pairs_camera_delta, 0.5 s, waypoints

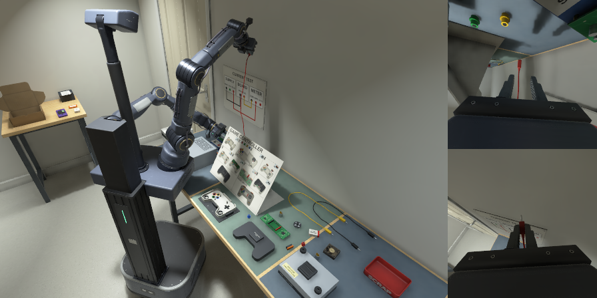R 134 -500 1345, 36 11 92, 86 34 -38, 11. L 45 -63 1647, 81 56 -14, 48 -50 72, 34. Base. Camera 980, -2 -83 -56

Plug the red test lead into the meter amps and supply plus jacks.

R: position x=+0 y=+0 z=+0 grip=-11 | L: position x=+71 y=+64 z=-20 | base forward=+0 left=+0 turn_left=+0.0
